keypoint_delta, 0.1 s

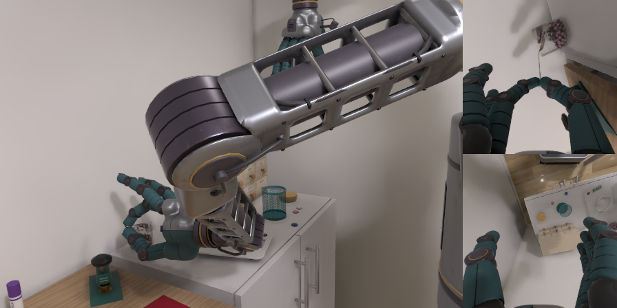R 251 78 1383, 0 100 0, -72 0 -69, 202, tips 0 -119 232, 37 116 235, 0 116 235, -37 116 235. L -281 416 973, -86 16 49, -6 92 -40, 0, tips 0 14 231, 37 -124 232, 0 -11 234, -37 -127 232. Camera 525, -1 23 97, 100 4 0

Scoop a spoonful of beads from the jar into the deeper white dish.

R500500500500500500500500500 L499504488500488504501478502t500484493i500500500m500526487r500500500
